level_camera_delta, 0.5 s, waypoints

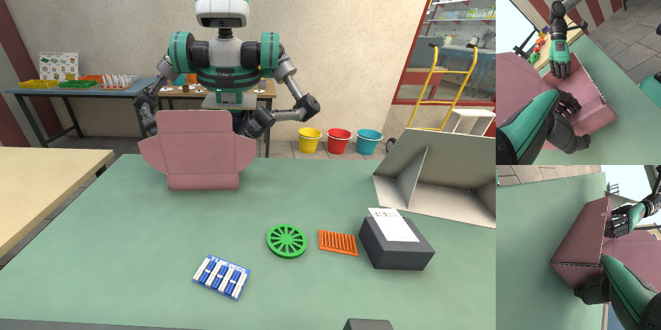R -283 498 723, -8 79 -60, 100 4 -9, 4, tips 9 41 124, 20 58 123, 4 61 123, -13 61 121, -27 64 109. L -49 466 750, -1 100 0, 100 1 7, 53, tips 15 -13 124, 21 -81 125, 4 -81 125, -13 -80 122, -28 -83 109. Base. Camera 1297, 0 53 85, 100 -1 0

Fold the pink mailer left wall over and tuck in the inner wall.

R500514500501500501496t509527488i500493498m500497499r501497499l500500500 L500518499501500495499t500499500i501501500m500502501r500501500l500500500 B500500500
